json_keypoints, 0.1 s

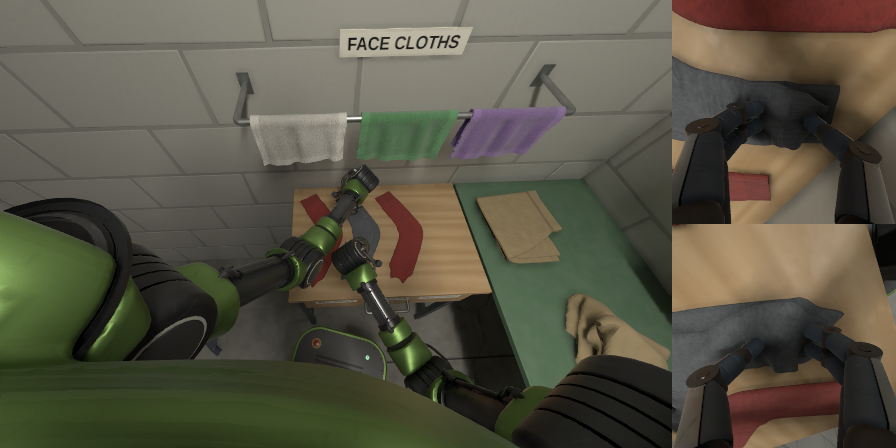R 408 23 822, 0 0 -100, -97 23 0, 44, tips 0 -32 145, 12 30 147, -12 30 146. L 661 97 822, -1 0 -100, 75 66 -1, 44, tips 0 31 145, 12 -30 147, -12 -30 147. Base. Head 14 60. Camera 98 16 1637, 48 12 -87, 24 -97 0
{"right": {"points": [407.5, 22.7, 942.4, 439.2, 15.1, 822.5, 376.6, 30.2, 822.3], "thumb": [0.0, -31.5, 145.3], "index": [11.5, 29.8, 146.7], "middle": [-11.5, 30.2, 146.3]}, "left": {"points": [661.7, 97.0, 941.7, 685.2, 117.9, 821.5, 636.8, 75.4, 821.9], "thumb": [0.0, 31.3, 145.4], "index": [11.5, -30.1, 146.9], "middle": [-11.5, -30.4, 146.9]}, "base": [0.0, 0.0, 0.000], "head": [0.243, 1.046]}

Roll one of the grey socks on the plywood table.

{"right": {"points": [404.2, 23.6, 942.9, 435.8, 16.0, 822.9, 373.3, 31.1, 822.8], "thumb": [0.0, -31.6, 145.3], "index": [11.5, 30.2, 146.6], "middle": [-11.5, 30.5, 146.4]}, "left": {"points": [665.0, 99.6, 941.8, 688.6, 120.6, 821.7, 640.1, 78.0, 822.0], "thumb": [0.0, 31.5, 145.4], "index": [11.5, -30.4, 147.1], "middle": [-11.5, -30.5, 147.1]}, "base": [0.0, -0.2, 0.000]}
